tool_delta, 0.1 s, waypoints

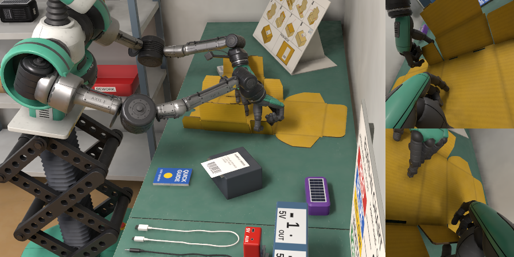R 158 949 1499, 3 98 -20, 70 12 70, 23, tips 16 20 106, 17 73 107, 7 43 75, -10 40 66, -22 39 60. L 94 966 1685, -1 100 -1, -24 1 97, 56, tips 15 2 124, 15 -93 125, 6 -44 74, -10 -40 66, -21 -39 60. Base. Camera 982, -4 53 85, 100 8 0

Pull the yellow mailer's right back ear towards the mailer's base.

R499501500499501501498t500503500i500497500m500500500r500500500l500500500 L500501514499501500498t500498501i500498500m500500499l499500500 B500500500
